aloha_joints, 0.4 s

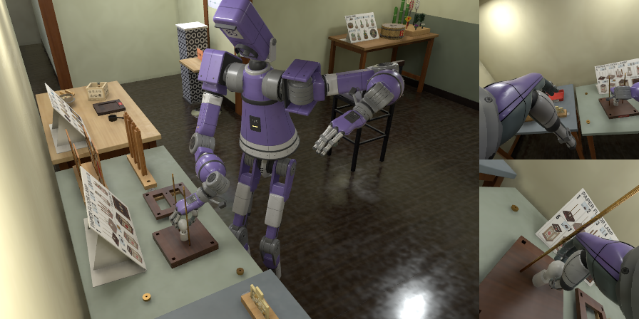R joints 40 3 -53 78 -27 -97 76, 480 -74 104, 4 -30 -95, 82 -54 20, 38, tips 15 20 125, 24 73 126, 6 73 126, -10 40 63. L joints 86 125 -67 119 140 -51 -23, 288 401 489, 17 -38 -91, -95 20 -26, 96, tips 15 12 123, 21 -106 124, 4 -106 125, -13 -107 122. Torso joints 520. Base. Camera 1375 747 1095, -73 -46 -51, -52 85 -2
[1.501, 2.174, -1.165, 2.078, 2.436, -0.882, -0.403, 1.00, 0.015, 0.012, 0.123, 0.021, -0.106, 0.124, 0.004, -0.106, 0.125, -0.013, -0.107, 0.122, 0.694, 0.050, -0.919, 1.353, -0.472, -1.696, 1.321, 0.39, 0.015, 0.020, 0.125, 0.024, 0.073, 0.126, 0.006, 0.073, 0.126, -0.010, 0.040, 0.063, 0.520, 0.000, 0.000, 0.000]

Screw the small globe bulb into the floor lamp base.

[1.501, 2.173, -1.166, 2.077, 2.436, -0.882, -0.404, 1.00, 0.015, 0.012, 0.123, 0.021, -0.106, 0.124, 0.004, -0.106, 0.125, -0.012, -0.107, 0.122, 0.669, 0.470, -1.061, 1.723, -0.169, -1.124, 0.900, 0.40, 0.015, 0.024, 0.125, 0.023, 0.070, 0.126, 0.006, 0.070, 0.126, -0.010, 0.040, 0.066, 0.520, 0.000, 0.000, 0.000]
